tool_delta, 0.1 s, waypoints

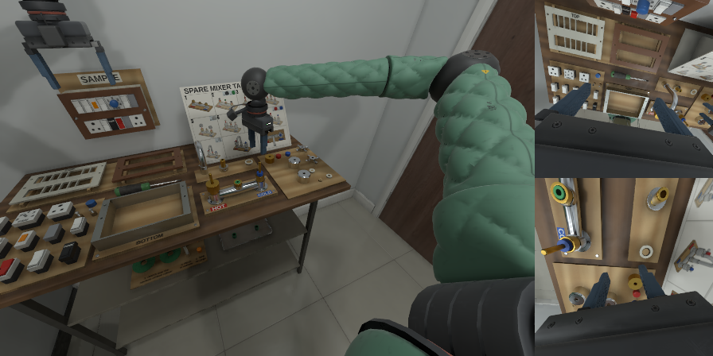R -33 348 613, 0 100 -1, -66 0 75, 51. L -470 118 545, 0 100 0, 92 0 39, 110. Base. Head -23 38. Camera 1294, 0 62 78, 100 0 0

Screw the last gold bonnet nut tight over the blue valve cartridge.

R442512524500500452500 L500500500500500500500 B500499500 E503500
